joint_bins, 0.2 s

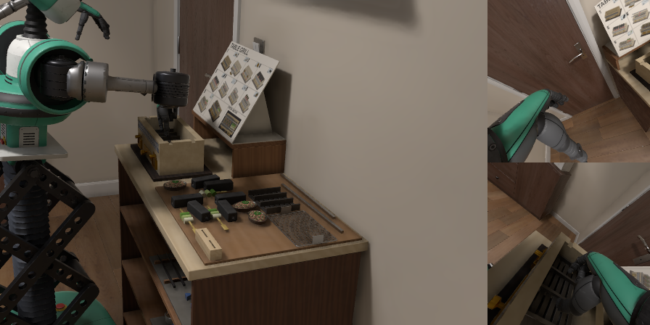R joints 90 23 -97 90 93 -45 -15, 474 83 912, 1 -1 -100, 19 98 -1, 36, tips 15 12 125, 15 82 126, 6 43 74, -10 41 64, -22 40 57. L joints 78 111 -45 108 104 -78 3, 364 497 1188, 0 0 -100, -100 0 0, 96, tips 15 12 123, 21 -106 124, 4 -106 125, -13 -107 122, -28 -104 102. Torso joints 273. Base. Camera -363 -1726 1525, 51 79 -34, 84 -53 5

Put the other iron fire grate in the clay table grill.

144 137 126 145 120 127 163 94 128 128 128 128 128 128 128 128 128 128 128 129 128 128 129 128 129 126 129 128 129 128 255 128 128 128 128 128 128 128 128 128 128 128 128 128 128 128 130 128 128 128
